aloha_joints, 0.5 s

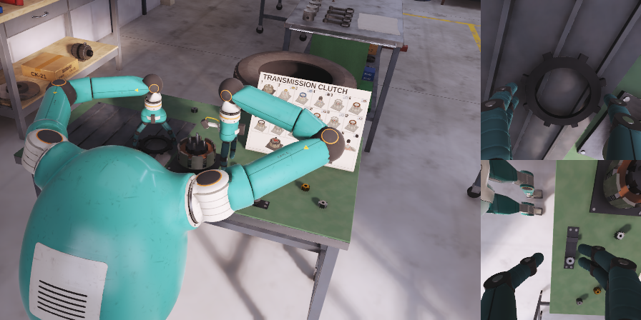R joints 113 78 -56 131 116 -99 75, 350 -183 170, 1 0 -100, 99 13 1, 52, tips 0 -35 145, 12 34 146, -12 35 147. L joints 102 56 -71 88 -88 90 -12, 557 163 25, 0 0 -100, 39 -92 0, 126, tips 0 75 145, 12 -74 147, -12 -74 146. Torso joints 414. Base. Camera -718 -490 945, 80 20 -57, 29 -95 8
[1.781, 0.982, -1.233, 1.540, -1.544, 1.568, -0.217, 1.00, 0.000, 0.075, 0.145, 0.012, -0.074, 0.147, -0.012, -0.074, 0.146, 1.965, 1.365, -0.982, 2.279, 2.028, -1.733, 1.303, 0.41, 0.000, -0.035, 0.145, 0.012, 0.034, 0.146, -0.012, 0.035, 0.147, 0.414, 0.000, 0.000, 0.000]

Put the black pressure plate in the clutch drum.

[1.760, 0.978, -1.239, 1.540, -1.557, 1.546, -0.216, 1.00, 0.000, 0.072, 0.145, 0.012, -0.072, 0.147, -0.012, -0.071, 0.146, 1.964, 1.365, -0.982, 2.279, 2.027, -1.733, 1.303, 0.41, 0.000, -0.035, 0.145, 0.012, 0.035, 0.146, -0.012, 0.035, 0.147, 0.414, 0.000, 0.000, 0.000]
